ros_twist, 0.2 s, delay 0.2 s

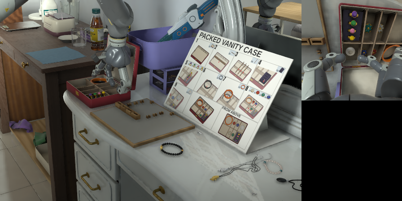R 607 338 46, -1 11 -99, -13 99 11, 32, tips 0 -29 158, 30 122 159, 0 26 160, -30 123 158. Camera 101 -1038 613, 39 83 -39, 91 -42 2

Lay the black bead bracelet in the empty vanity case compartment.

twist: {linear: {x: -0.096, y: -0.011, z: 0.115}, angular: {x: 0.00, y: 0.00, z: 0.00}}
gripper: {position: 0.031}
thumb: {thumb_x: 0.000, thumb_y: 0.000, thumb_z: 0.000}
index: {index_x: 0.000, index_y: 0.000, index_z: 0.000}
middle: {middle_x: 0.000, middle_y: 0.000, middle_z: 0.000}
ring: {ring_x: 0.000, ring_y: 0.000, ring_z: 0.000}
